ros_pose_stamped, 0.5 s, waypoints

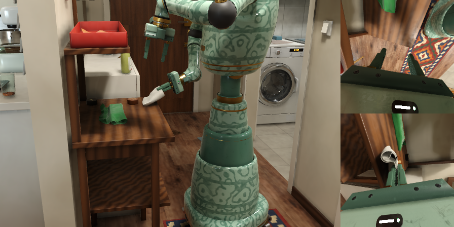R 319 -187 850, 93 17 -34, 34 3 94, 4. L 405 221 1092, 21 0 -98, -98 0 -21, 59. Base. Camera 609 1613 1324, -18 -93 -31, -98 19 0
right_pose: {position: {x: 0.3194, y: -0.1868, z: 0.8503}, orientation: {x: 0.534, y: 0.621, z: 0.445, w: 0.362}}
right_gripper: {position: 0.0044}
left_pose: {position: {x: 0.4046, y: 0.2211, z: 1.0917}, orientation: {x: -0.702, y: 0.704, z: -0.077, w: 0.075}}
left_gripper: {position: 0.0588}
base: {forward: 0.0000, left: 0.0000, turn_left: 0.000}

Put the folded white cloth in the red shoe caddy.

right_pose: {position: {x: 0.3429, y: -0.1923, z: 0.9471}, orientation: {x: 0.649, y: 0.686, z: 0.287, w: 0.161}}
right_gripper: {position: 0.0000}
left_pose: {position: {x: 0.4046, y: 0.2211, z: 1.0918}, orientation: {x: -0.702, y: 0.704, z: -0.077, w: 0.075}}
base: {forward: 0.0002, left: -0.0003, turn_left: 0.000}
